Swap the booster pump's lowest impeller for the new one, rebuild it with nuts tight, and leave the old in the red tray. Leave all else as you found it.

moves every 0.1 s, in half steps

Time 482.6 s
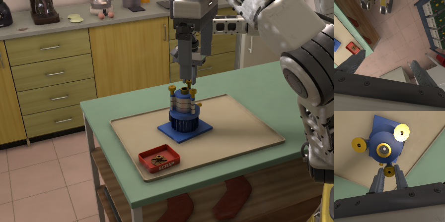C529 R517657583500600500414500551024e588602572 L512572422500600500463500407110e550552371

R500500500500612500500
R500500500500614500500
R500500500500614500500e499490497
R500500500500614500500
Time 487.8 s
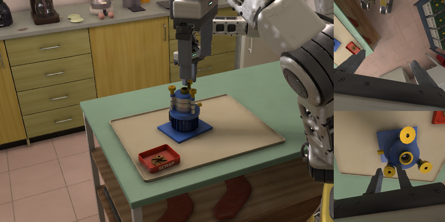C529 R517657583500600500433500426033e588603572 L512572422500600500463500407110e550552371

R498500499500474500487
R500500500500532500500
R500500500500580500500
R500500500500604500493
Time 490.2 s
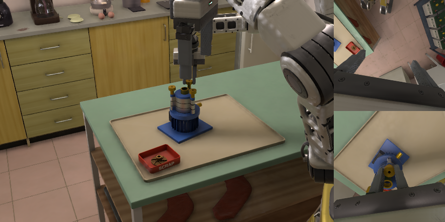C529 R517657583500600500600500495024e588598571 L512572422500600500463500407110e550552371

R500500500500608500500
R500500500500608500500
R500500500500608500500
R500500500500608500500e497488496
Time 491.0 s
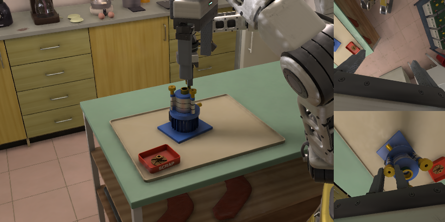C529 R517657583500600500514500401024e588596571 L512572422500600500463500407110e550552371

hold
R500500500500458500510
R500500500500416500509
R500500500500398500500
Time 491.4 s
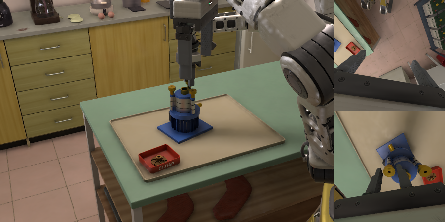C529 R517657583500600500542500409033e588597571 L512572422500600500463500407110e550552371

R500500500500398500500
R500500500500396500500
R502500501500396500500
R500500500500398500500
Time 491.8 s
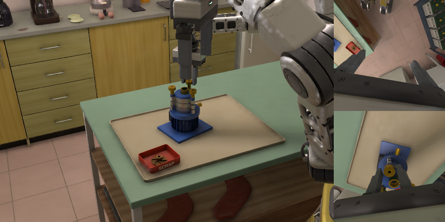C529 R517657583500600500593500463033e588598571 L512572422500600500463500407110e550552371

R500502500500398500500e500500500
R500500500500396500500
R500498500500396500500
R500500500500398500500
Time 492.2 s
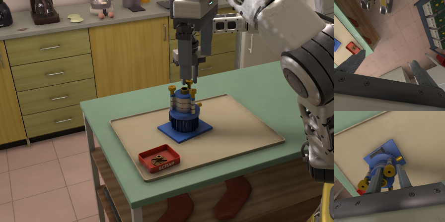C529 R517657583500600500593500538033e588599572 L512572422500600500463500407110e550552371

R499500502500398500500
R500500500500396500500
R500502500500396500500
R500500500500396500500
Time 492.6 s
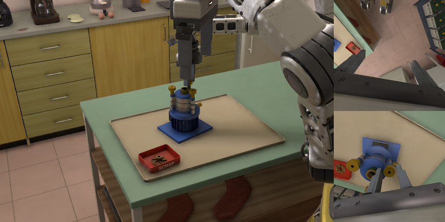C529 R517657583500600500541500591033e588601572 L512572422500600500463500407110e550552371

R500500500500398500500e503498499
R500500500500398500500
R500500500500402500500
R500500500500432500500
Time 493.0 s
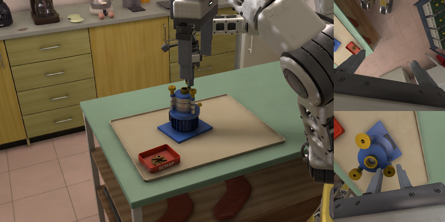C529 R517657583500600500469500595033e588601572 L512572422500600500463500407110e550552371

R500500500500468500500
R500500500500490500500
hold
hold
R500500500500500500477
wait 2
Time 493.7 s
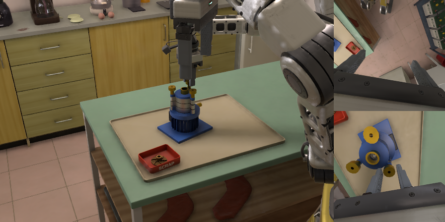C529 R517657583500600500455500589033e588601572 L512572422500600500463500407110e550552371

hold
hold
hold
hold
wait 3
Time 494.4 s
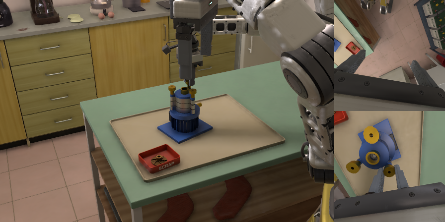C529 R517657583500600500455500589025e588601572 L512572422500600500463500407110e550552371

R500500500500528500500
R500500500500556500500
R500500500500568500500
R500500500500568500500
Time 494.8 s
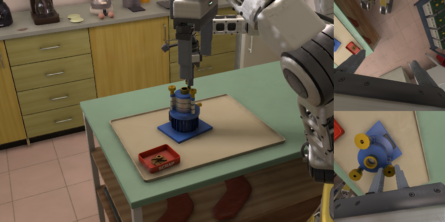C529 R517657583500600500486500599025e588601572 L512572422500600500463500407110e550552371

R500500500500562500500
R500500500500556500500
R499500502500542500500
R499500502500528500500
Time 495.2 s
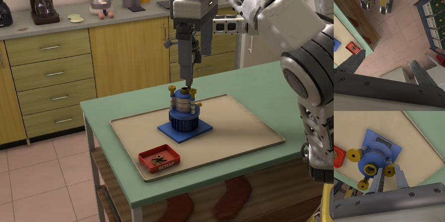C529 R517657583500600500525500597025e588601572 L512572422500600500463500407110e550552371

R500500500500520500500
R500500500500518500500e501492498
R500500500500516500500
R500500500500520500500
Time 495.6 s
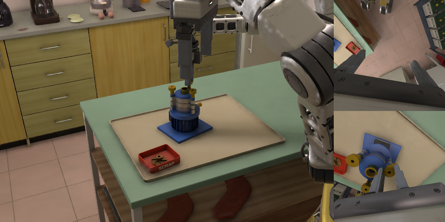C529 R517657583500600500536500593024e588600572 L512572422500600500463500407110e550552371

R500500500500534500500
R500500500500544500500
R500500500500538500500
R500500500500528500500
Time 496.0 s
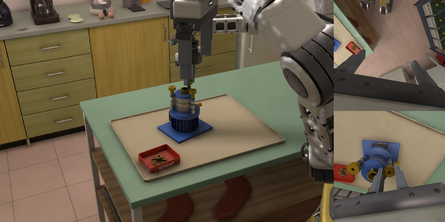C529 R517657583500600500560500580024e588600572 L512572422500600500463500407110e550552371

R500500500500522500500
R500500500500520500500
R500500500500520500500
R500500500500520500500
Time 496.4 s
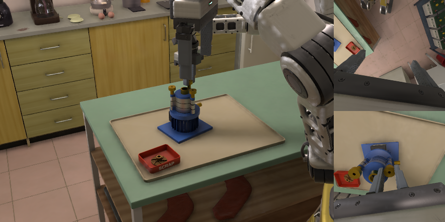C529 R517657583500600500571500571024e588600572 L512572422500600500463500407110e550552371

R500500500500518500500
R500500500500518500500
R500500500500520500500
R500500500500520500500
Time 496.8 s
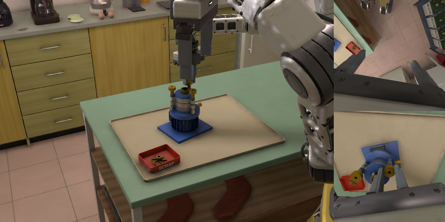C529 R517657583500600500578500563024e588600572 L512572422500600500463500407110e550552371

R500500500500520500500
R500500500500522500500
R500500500500536500500
R500500500500546500500
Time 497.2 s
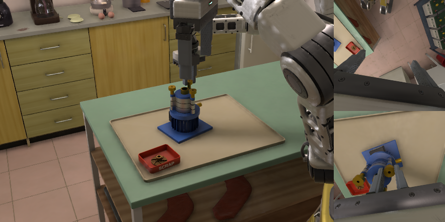C529 R517657583500600500587500550024e588600572 L512572422500600500463500407110e550552371

R500500500500540500500
R500500500500528500500
R500500500500522500500
R500500500500522500500
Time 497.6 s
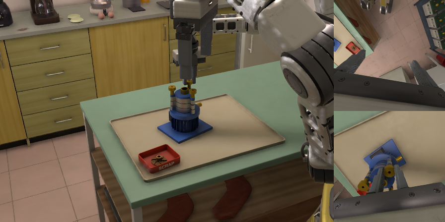C529 R517657583500600500596500526024e588599572 L512572422500600500463500407110e550552371

R500500500500498500500
hold
R500500500500492500500
hold
hold
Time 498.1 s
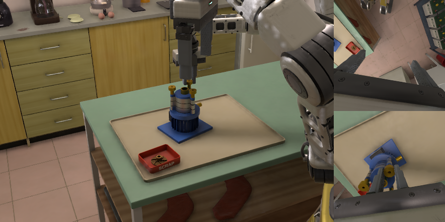C529 R517657583500600500597500526024e588600572 L512572422500600500463500407110e550552371

R500500500500496500514
hold
hold
hold
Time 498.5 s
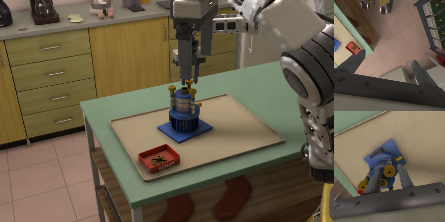C529 R517657583500600500596500527038e588600572 L512572422500600500463500407110e550552371

R500498500500498500500
R501484498500490500500
R501468494500480500500
R505460471500470500500
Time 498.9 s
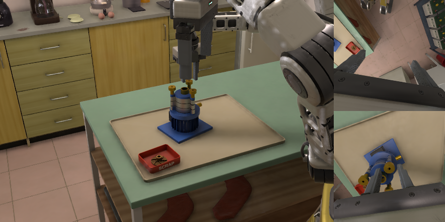C529 R517653582500600500593500537038e588598572 L512572422500600500463500407110e550552371

R507464445500464500500
R508480427500462500500
R508496422500462500500
R507508438500466500500
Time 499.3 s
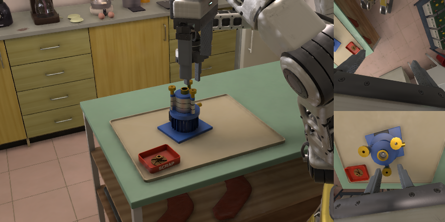C529 R519649567500600501579500561038e591596572 L512572422500600500463500407110e550552371

R506512460500474500500
R503510481498486499500
hold
hold
